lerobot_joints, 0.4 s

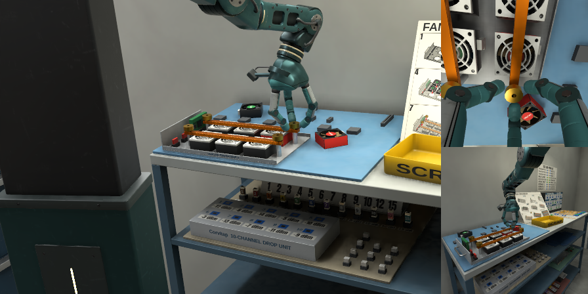R joints 34 52 23 5 -110 8, 483 -264 949, 6 -5 -100, 74 -67 8, 32, tips 0 -25 153, 21 12 152, -21 12 152. Torso joints 834. Base. Camera -959 -509 1444, 90 27 -35, 25 -96 -11
{"j1.pos": 34.3, "j2.pos": 52.0, "j3.pos": 23.1, "j4.pos": 5.3, "j5.pos": -110.4, "j6.pos": 8.3, "grip.pos": 21, "thumb_x.pos": 0.0, "thumb_y.pos": -24.7, "thumb_z.pos": 152.6, "index_x.pos": 20.6, "index_y.pos": 11.9, "index_z.pos": 152.1, "middle_x.pos": -20.7, "middle_y.pos": 11.9, "middle_z.pos": 152.2, "t1.pos": 833.9, "forward.pos": 0.0, "left.pos": 0.0, "turn_left.pos": 0.0}

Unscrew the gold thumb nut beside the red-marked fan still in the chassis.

{"j1.pos": 39.7, "j2.pos": 45.9, "j3.pos": 35.0, "j4.pos": 31.1, "j5.pos": -106.1, "j6.pos": 53.1, "grip.pos": 22, "thumb_x.pos": 0.0, "thumb_y.pos": -24.7, "thumb_z.pos": 152.6, "index_x.pos": 20.2, "index_y.pos": 11.5, "index_z.pos": 152.0, "middle_x.pos": -21.0, "middle_y.pos": 12.0, "middle_z.pos": 152.3, "t1.pos": 833.9, "forward.pos": -0.1, "left.pos": 0.0, "turn_left.pos": 0.0}
